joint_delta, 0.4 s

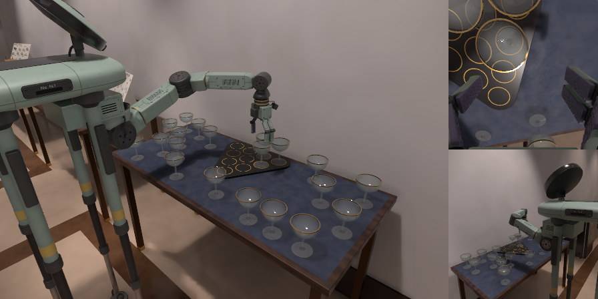R joints -6 110 93 74 70 92 -50, 734 -318 187, 1 0 -100, -30 -96 0, 106. Torso joints 584. Base. Camera -243 -1039 714, 64 63 -44, 69 -73 -3

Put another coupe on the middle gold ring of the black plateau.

R534508480606492486485500 B500500500
